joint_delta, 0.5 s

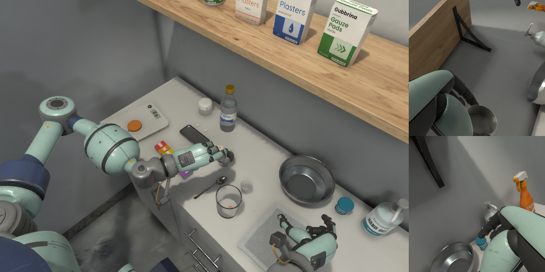R joints 38 31 -20 139 19 -101 102, 539 -173 1059, 58 58 -58, 71 -71 0, 57, tips 15 -3 124, 15 96 125, 6 43 74, -10 40 66. L joints 84 53 -98 136 -11 -66 66, 551 117 1011, 81 5 -58, -50 57 -65, 27, tips 17 -20 124, 17 -79 125, 6 -45 63, -10 -43 56. Torso joints 347. Camera 226 -186 1647, 43 46 -78, 71 -70 -2

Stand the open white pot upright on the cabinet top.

R499500499499498501500499t500501500i500500500m500500499r500501500 L400554619456512420852485t503461486i504541485m500500500r500500500
